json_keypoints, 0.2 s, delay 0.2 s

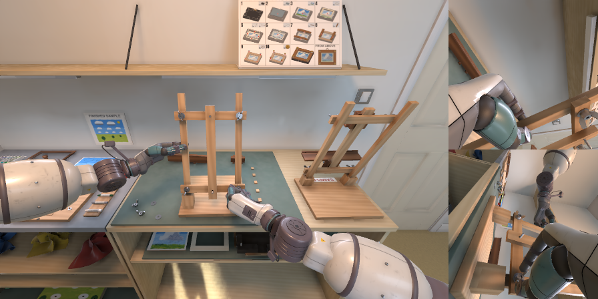R 721 -55 970, 96 2 -26, 7 94 33, 6, tips 20 39 153, 24 77 155, 9 55 93. L 801 155 1118, 6 -98 20, -96 0 27, 1, tips 22 -44 153, 24 -74 155, 9 -56 78. Base. Head 0 30. Camera 216 0 1443, 87 0 -50, 0 -100 0
{"right": {"points": [605.2, -57.7, 1001.3, 720.0, -67.6, 965.3, 721.9, -43.1, 973.9], "thumb": [19.7, 39.3, 153.5], "index": [23.8, 76.9, 154.6], "middle": [8.8, 54.5, 92.7]}, "left": {"points": [793.6, 272.2, 1094.4, 790.9, 154.8, 1121.3, 810.8, 154.9, 1115.7], "thumb": [21.5, -43.7, 153.2], "index": [23.9, -73.7, 154.6], "middle": [8.9, -55.9, 78.2]}, "base": [0.0, 0.0, 0.000], "head": [0.001, 0.525]}

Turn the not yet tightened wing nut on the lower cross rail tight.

{"right": {"points": [605.1, -57.5, 1000.2, 719.9, -62.5, 964.0, 722.6, -46.9, 976.2], "thumb": [29.9, 44.2, 152.5], "index": [22.8, 74.5, 154.4], "middle": [8.8, 54.5, 92.8]}, "left": {"points": [794.1, 272.4, 1093.9, 791.6, 155.0, 1120.8, 810.9, 155.1, 1115.5], "thumb": [19.3, -66.7, 144.3], "index": [28.2, -51.6, 146.4], "middle": [8.8, -55.9, 78.1]}}
